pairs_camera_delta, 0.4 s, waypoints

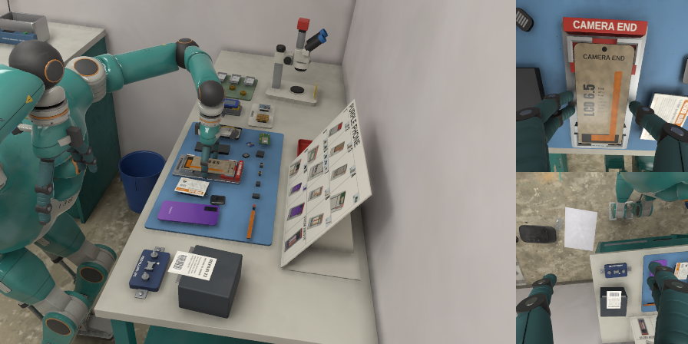R -345 29 750, -9 79 61, 15 -59 79, 126, tips 0 -75 146, 12 74 147, -12 74 147. L -150 -25 1253, -11 79 60, -12 59 -80, 78, tips 0 47 145, 12 -48 147, -12 -47 147. Base. Camera 782, 9 -79 -60

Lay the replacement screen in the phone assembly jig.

L: position x=+2 y=-23 z=-4 grip=+2 thumb thumb_x=+0 thumb_y=+1 thumb_z=+0 index index_x=+0 index_y=-2 index_z=+0 middle middle_x=+0 middle_y=-1 middle_z=+0
